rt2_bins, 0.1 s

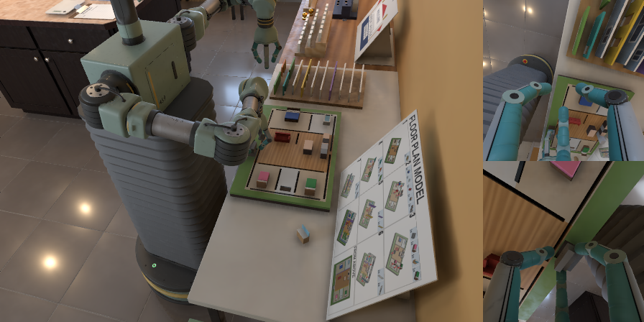R 346 96 63, -4 -1 -100, -99 -14 4, 41, tips 0 -25 144, 28 12 145, -28 11 146. L 279 430 209, 0 0 -100, 64 77 0, 44, tips 0 30 147, 26 -15 146, -26 -15 147. Base. Camera 727 -774 928, -32 64 -70, 92 38 -8

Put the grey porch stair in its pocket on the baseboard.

0 128 128 127 128 128 128 208 128 128 128 128 128 128 128 128 128 128 128 128 128 128 128 176 128 128 128 128 128 128 128 128 128 128 128 128
